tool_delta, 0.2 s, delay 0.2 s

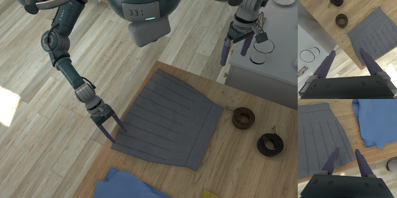R -218 886 320, 37 83 -41, -72 -2 -69, 52. L 230 697 529, -3 99 -10, -87 -8 -48, 80. Camera 1744, -9 88 47, 99 11 0

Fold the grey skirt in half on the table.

R462531526483511528500 L500500500
